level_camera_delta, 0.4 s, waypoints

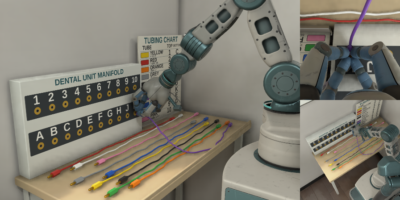R -38 290 1091, -56 72 41, -83 -49 -28, 7, tips 0 -15 156, 15 0 155, 0 11 153, -9 0 153. Camera 1212, 0 23 97, 100 1 0

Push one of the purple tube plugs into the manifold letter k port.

R485496510504500505493t500517490i475500483m500481487r519500487
